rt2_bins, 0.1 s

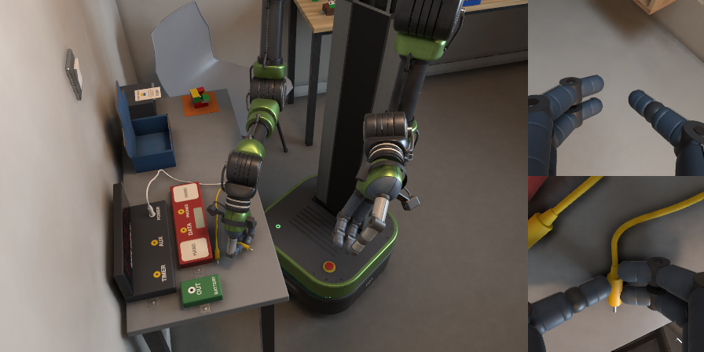R 520 89 -2, -2 6 -100, -92 -38 0, 5, tips 0 -12 127, 12 10 129, -12 9 130. L 542 407 363, 85 20 -49, 26 65 71, 23, tips 0 20 145, 12 -19 147, -12 -19 147. Base. Camera 929 609 979, -47 -49 -73, -71 70 -2

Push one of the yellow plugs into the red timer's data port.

0 128 128 133 128 128 128 255 128 128 128 128 128 128 128 128 128 128 128 128 128 128 128 209 128 128 128 128 128 128 128 128 128 128 128 128
